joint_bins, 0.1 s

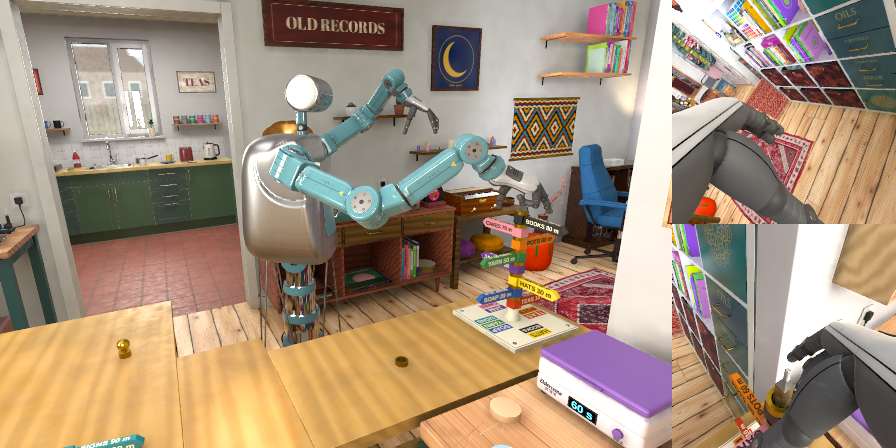R joints 68 35 -18 68 44 -77 44, 674 -366 322, 27 47 -84, 87 -49 0, 72, tips 15 -13 123, 15 105 124, 6 43 74. L joints 125 48 -77 101 87 -99 52, 468 229 495, 0 0 -100, -100 0 0, 96, tips 15 12 123, 21 -106 124, 4 -106 125. Torso joints 382. Base. Camera 317 -1387 559, -12 96 -26, 99 11 -3

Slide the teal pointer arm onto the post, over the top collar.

128 130 129 130 130 126 127 181 128 132 129 128 125 129 128 128 128 128 128 128 128 128 128 128 255 128 128 128 128 128 128 128 128 128 128 128 128 128
